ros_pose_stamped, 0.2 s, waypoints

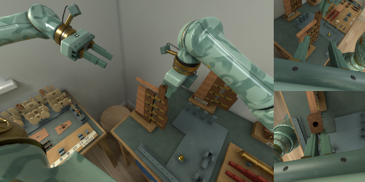R 448 74 297, 5 13 -99, 97 -24 1, 7. L 390 303 399, 24 -84 -49, -96 -27 0, 41. Base. Camera 130 39 608, 62 34 -71, 48 -88 0
right_pose: {position: {x: 0.4484, y: 0.0742, z: 0.2966}, orientation: {x: -0.786, y: -0.614, z: -0.060, w: 0.039}}
right_gripper: {position: 0.0070}
left_pose: {position: {x: 0.3901, y: 0.3028, z: 0.3993}, orientation: {x: 0.691, y: -0.520, z: 0.400, w: 0.304}}
left_gripper: {position: 0.0410}
base: {forward: 0.0000, left: 0.0000, turn_left: 0.000}

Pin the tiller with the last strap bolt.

right_pose: {position: {x: 0.4488, y: 0.0744, z: 0.2921}, orientation: {x: -0.787, y: -0.613, z: -0.060, w: 0.039}}
right_gripper: {position: 0.0000}
left_pose: {position: {x: 0.3900, y: 0.3029, z: 0.3993}, orientation: {x: 0.691, y: -0.520, z: 0.400, w: 0.304}}
